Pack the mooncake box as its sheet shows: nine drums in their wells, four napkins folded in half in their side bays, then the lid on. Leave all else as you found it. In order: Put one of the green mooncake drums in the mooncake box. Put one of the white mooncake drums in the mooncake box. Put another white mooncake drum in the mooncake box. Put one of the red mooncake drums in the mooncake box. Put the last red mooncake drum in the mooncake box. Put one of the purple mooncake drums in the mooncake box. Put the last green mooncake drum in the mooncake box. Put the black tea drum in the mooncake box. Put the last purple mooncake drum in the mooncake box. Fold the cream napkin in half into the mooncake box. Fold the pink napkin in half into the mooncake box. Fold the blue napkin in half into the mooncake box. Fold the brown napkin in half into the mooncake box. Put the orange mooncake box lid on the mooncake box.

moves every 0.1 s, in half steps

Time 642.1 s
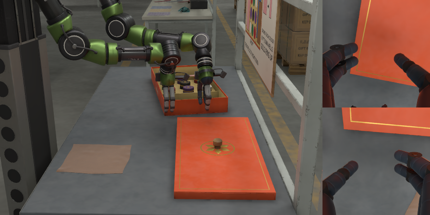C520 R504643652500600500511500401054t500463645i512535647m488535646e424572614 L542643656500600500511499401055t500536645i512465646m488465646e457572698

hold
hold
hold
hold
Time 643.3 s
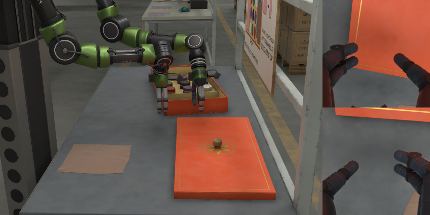C520 R496643650500600500509500400053t500464645i512534647m488535646e416575612 L534643652500600499509499400054t500536645i512465646m488465646e452575698

R404500454500508500500t500504500i500497500m500497500 L403500446500508500500t500496500i500503500m500503500
R398502452500508500500t500502500i500499500m500498500 L396500442500508500500t500499500i500502500m500502500
R393502453500508500500t500504500i500497500m500497500 L393500443500508500500t500496499i500503499m500503499
R393502453500508500500t500501500i500499500m500499500 L393500443500508500500t500499500i500501500m500501500
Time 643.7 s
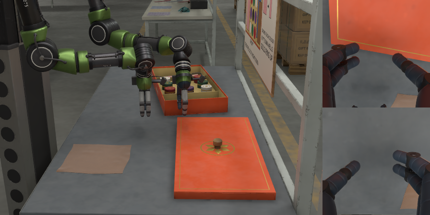C520 R480643642500600500505500400048t500467645i512533647m488533646e399579607 L517644643501600500505500400049t500533645i512467646m488467646e441578699

R393502453500508500500 L393500443500508500500t500500501i500501500
R393502453499508502500t500501500i500499500m500499500 L394500441499508502500t500500501
R393502453499508502500t500499500 L394500441499508502500i500501500m500501500
R393502453499508502500t500501500 L393502443499508502500i500500501m500501500
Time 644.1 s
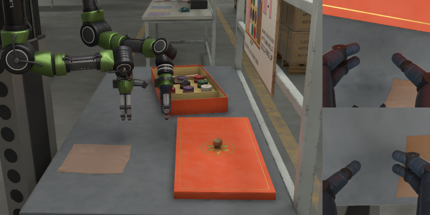C520 R463644634500600500500500400047t500467645i512532647m488532647e381580603 L501644633500600500500500400048t500533646i512468646m488468647e432579702

R394500454500508500500 L393502443498508499500i500501500
R394500454500508500500 L393502443498508499500t500499500
R396502455500508500500t500504499i500497499m500497499 L394502444499508502500t500495499i500503499m500503500
R399504455t500501500i500499500m500499500 L400502446499508502500t500499500i500501500m500501500
